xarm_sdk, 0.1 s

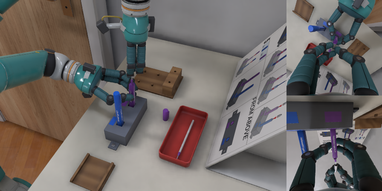R 496 313 81, 96 12 -25, -12 99 0, 8, tips 0 -13 145, 12 12 146, -12 11 146. L 508 320 164, -3 -13 -99, -52 85 -10, 0, tips 0 9 145, 12 -10 147, -12 -1 143. Camera 756 -166 638, -29 63 -72, 92 39 -3
right.set_servo_cartesian([496.0, 313.2, 81.2, 179.9, 75.8, -173.1])
right.set_gripper_position(51)
right.move_thumb(0.0, -13.1, 144.7)
right.move_index(11.5, 11.6, 146.1)
right.move_middle(-11.5, 11.4, 145.9)
left.set_servo_cartesian([508.1, 319.8, 164.1, -174.4, -5.5, -149.1])
left.set_gripper_position(0)
left.move_thumb(0.0, 9.1, 144.7)
left.move_index(11.5, -9.9, 147.2)
left.move_middle(-11.5, -1.3, 143.4)

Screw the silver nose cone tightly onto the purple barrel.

right.set_servo_cartesian([499.7, 314.8, 81.2, 179.5, 75.9, -173.3])
right.set_gripper_position(0)
right.move_thumb(0.0, 2.2, 137.8)
right.move_index(11.5, 1.9, 142.4)
right.move_middle(-11.5, -1.4, 140.3)
left.set_servo_cartesian([508.2, 321.7, 159.3, -169.7, -7.2, -149.6])
left.move_thumb(0.0, 0.9, 141.2)
left.move_index(11.5, 4.8, 140.4)
left.move_middle(-11.5, 0.5, 142.5)
